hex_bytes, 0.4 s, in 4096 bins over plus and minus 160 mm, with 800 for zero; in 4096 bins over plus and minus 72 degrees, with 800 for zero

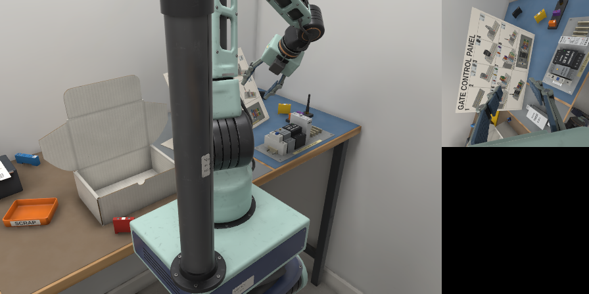R 113 383 1071, -37 76 54, 85 50 -13, 70. Base. Camera 617, 0 49 87, 100 0 0

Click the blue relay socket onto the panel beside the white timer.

62A1D373F9147336BCA4D800800800
